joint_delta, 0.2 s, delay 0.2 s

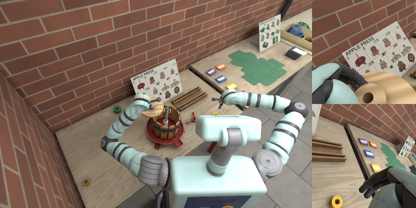R joints 105 70 -92 116 92 -93 125, 531 -215 243, 0 0 -100, 92 -39 0, 40, tips 13 13 104, 17 66 106, 4 65 105. L joints 47 53 0 131 107 -137 129, 472 237 320, 16 -40 -90, -93 -37 0, 46, tips 13 -10 105, 18 -69 105, 3 -69 105. Torso joints 220. Base. Camera -179 249 1092, 64 -4 -76, -3 -100 3

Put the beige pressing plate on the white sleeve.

R500500500501500500501500t500500500i500500500m500500500 L635455343493489494605485t502472494i500518497m500511498 B500500500
